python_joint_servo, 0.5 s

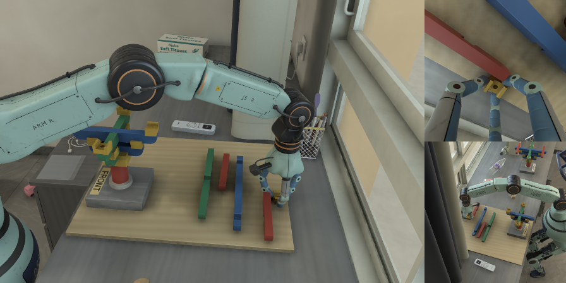R joints 3 51 51 1 67 -78, 642 -33 828, 0 0 -100, 26 97 0, 29, tips 0 -23 148, 19 11 148, -20 11 148. Torso joints 186. Base. Camera 253 -696 1466, 25 80 -54, 96 -28 3
arm.servo_j([0.050, 0.886, 0.891, 0.012, 1.176, -1.359])
arm.gripper.move(0.029)
arm.move_thumb(0.000, -0.023, 0.148)
arm.move_index(0.019, 0.011, 0.148)
arm.move_middle(-0.020, 0.011, 0.148)
torso.move(0.186)
base.move(0.000, 0.000, 0.000)

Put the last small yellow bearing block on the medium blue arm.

arm.servo_j([0.048, 0.853, 0.907, 0.013, 1.185, -1.358])
arm.gripper.move(0.012)
arm.move_thumb(0.000, -0.018, 0.145)
arm.move_index(0.013, 0.008, 0.145)
arm.move_middle(-0.013, 0.009, 0.146)
